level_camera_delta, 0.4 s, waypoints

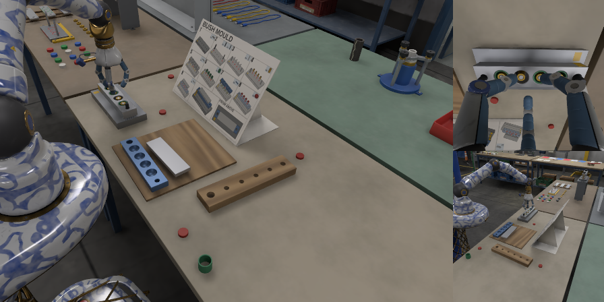R -376 612 1065, 0 100 1, -12 -1 99, 45, tips 0 -30 146, 27 16 147, -27 15 147. Base. Camera 707, 2 64 76, 100 -3 0

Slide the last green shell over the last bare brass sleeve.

R571496372500500500503t500499500i501501500m499502499 B500500500
